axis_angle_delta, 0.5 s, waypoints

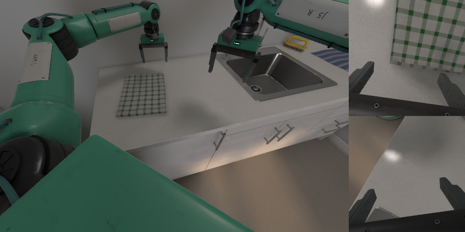R 572 85 1119, 0 0 -100, 0 100 0, 110. L 676 478 1018, 0 0 -100, -57 82 0, 110. Camera 123 41 1384, 55 32 -77, 50 -87 0

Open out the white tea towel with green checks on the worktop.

right position: 0.0 0.0 0.0; rotation: 0.75 -0.65 -0.07 0.1
left position: -0.1 -0.1 -2.1; rotation: 0.32 -0.95 0.06 0.2; gripper: 9.8
